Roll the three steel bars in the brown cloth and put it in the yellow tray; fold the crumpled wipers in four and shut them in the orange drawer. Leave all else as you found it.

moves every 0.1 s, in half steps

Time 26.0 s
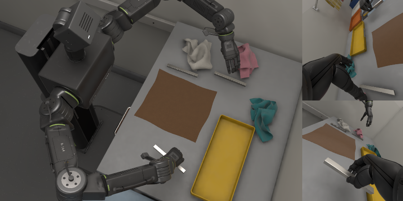C562 R519807352490599509569500572007t513529604i521549605m505549605r492535547l482535543e439747310 L583788454520598504481500598080t513510603i518411604m503410605r489410602l476412586e515744523

B503524500
hold
hold
hold
hold
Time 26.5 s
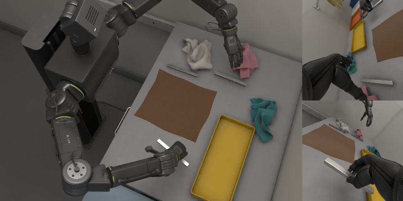C562 R521808355491599510569499572007t512529604i521549605m505549605r492535547l482535543e441747315 L585787457520598505481499598080t513510603i518411604m503410605r489410602l476412586e519744528

hold
hold
hold
hold
hold
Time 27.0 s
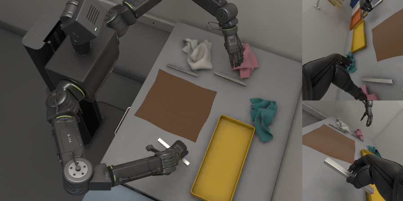C562 R521807356490599510569500572007t512529604i521549605m505549605r492535547l482535543e441747315 L586787458520598504481500598080t513510603i518411604m503410605r489410602l476412586e519744528

Lr500501500
Ri494477488m498479486r499501500 Li501500500m501500500r500517501l501507503
Li502500500r501544490l503531505
Lm502500500r502554465l506551489
Lr502539456l505547465
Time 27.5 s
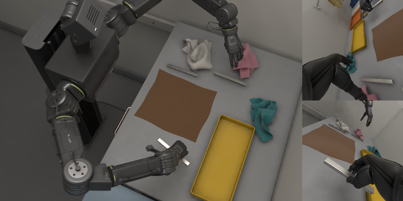C562 R521807356490599510569500572007t513529604i521549605m506549605r491536547l482535543e441747315 L586787458520598504481500598080t513510603i519411604m504410605r490452593l478442591e519744528

Ll503525460
Ll501506475
Ll500499491
L498500500t500498501i500505501m500503500r500499496l501500497
L498506500500504500500t500492501i500511501m500508500l500499498
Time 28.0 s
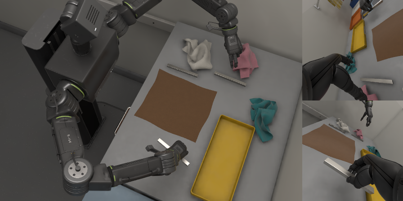C562 R521807356490599510569500572007t513529604i521549605m506549605r491536547l482535543e441747315 L586787458520598504481500598080t513510603i520412605m505411605r492467558l482468551e519744528

L500514498500510500500t500489501i500514501m500512500
L503528497500520500500t500488501i500512500m500512500
L507538496500528500500t500488500i500511500m500512500
L509546496500532500500t500488500i500511500m500512500
L509550494500534498500t500488500i500505500m500511500
